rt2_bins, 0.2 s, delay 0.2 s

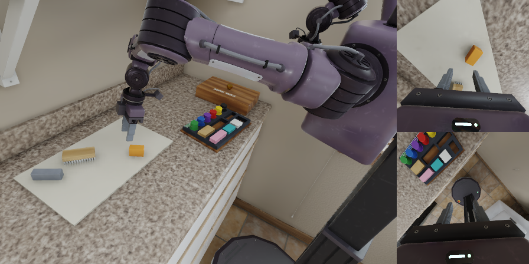R 268 -78 291, 0 0 -100, -39 -92 0, 48. L 550 398 90, 3 20 -98, -98 20 1, 48. Base. Camera -38 670 577, 56 -59 -59, -65 -75 13

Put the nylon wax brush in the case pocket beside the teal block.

0 128 128 128 128 128 128 144 139 165 128 126 129 119 135 128 128 128
